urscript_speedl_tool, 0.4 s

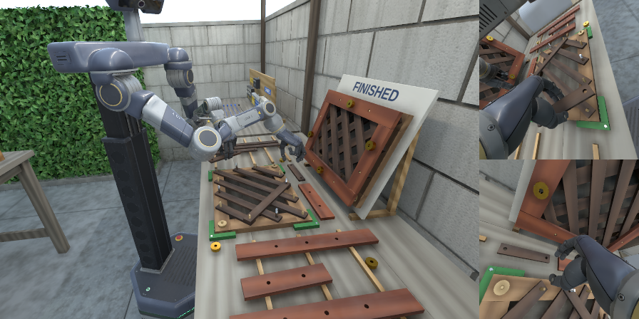R 204 431 893, 0 100 0, 98 0 -19, 40, tips 15 19 124, 24 74 126, 7 75 125, -10 41 66, -22 39 60. L -84 431 948, -1 100 -1, -55 0 83, 25, tips 16 -26 124, 23 -67 125, 7 -67 125, -10 -43 56, -22 -42 51. Base. Camera 536, -2 43 90, 100 4 0

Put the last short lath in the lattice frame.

speedl(in_tool([-0.002, 0.000, 0.000, 0.00, 0.00, 0.00]), a=5) # right
rq_move(149) # right
set_thumb([0.000, 0.000, 0.000]) # right
set_index([0.000, 0.000, 0.000]) # right
set_middle([0.000, 0.000, 0.000]) # right
set_ring([0.000, 0.000, 0.000]) # right
set_little([0.000, 0.000, 0.000]) # right
speedl(in_tool([0.002, 0.000, 0.001, 0.00, -0.01, 0.00]), a=5) # left
rq_move(226) # left
set_thumb([0.000, 0.000, 0.000]) # left
set_index([0.000, 0.000, 0.000]) # left
set_middle([0.000, 0.000, 0.000]) # left
set_ring([0.000, 0.000, 0.000]) # left
set_little([0.000, 0.000, 0.000]) # left
set_base([0.041, -0.149, 0.344])
